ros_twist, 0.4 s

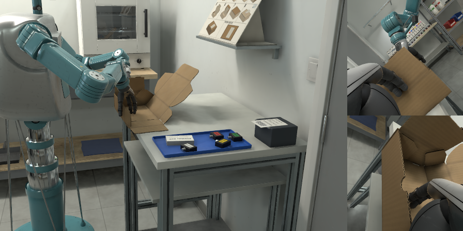R 391 -109 945, -3 -18 -98, 58 80 -16, 90, tips 16 -3 124, 21 102 125, 4 101 125. L 414 114 996, 5 -39 -92, -10 91 -39, 75, tips 15 -2 125, 21 -92 125, 4 -91 125. Base. Camera 226 -1705 1442, 22 93 -30, 97 -23 1

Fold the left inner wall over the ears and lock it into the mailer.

right_twist: {linear: {x: 0.000, y: 0.000, z: 0.000}, angular: {x: 0.00, y: 0.00, z: 0.00}}
right_gripper: {position: 0.091}
right_thumb: {thumb_x: 0.000, thumb_y: 0.000, thumb_z: 0.000}
right_index: {index_x: 0.000, index_y: 0.000, index_z: 0.000}
right_middle: {middle_x: 0.000, middle_y: 0.000, middle_z: 0.000}
left_twist: {linear: {x: 0.011, y: -0.076, z: 0.042}, angular: {x: 0.31, y: 0.05, z: 0.00}}
left_gripper: {position: 0.076}
left_thumb: {thumb_x: 0.000, thumb_y: 0.000, thumb_z: 0.000}
left_index: {index_x: 0.000, index_y: 0.000, index_z: 0.000}
left_middle: {middle_x: 0.000, middle_y: 0.000, middle_z: 0.000}
cmd_vel: {linear: {x: 0.000, y: 0.000}, angular: {z: 0.000}}
